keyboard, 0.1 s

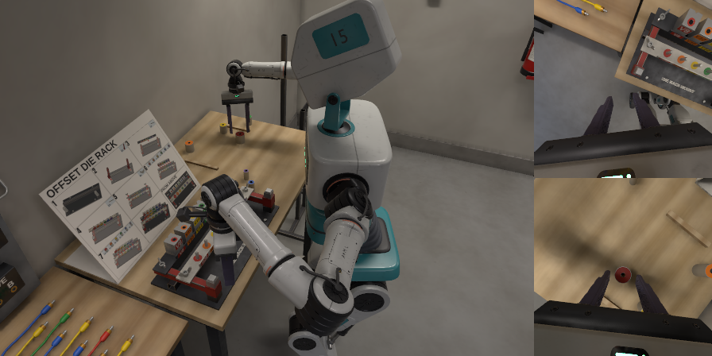R -129 948 1489, 3 97 -25, -99 0 -11, 60. L -103 812 634, 0 100 0, -13 0 99, 47. Base. Camera 1004, -1 63 77, 100 1 0

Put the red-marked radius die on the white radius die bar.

R> f6 s1
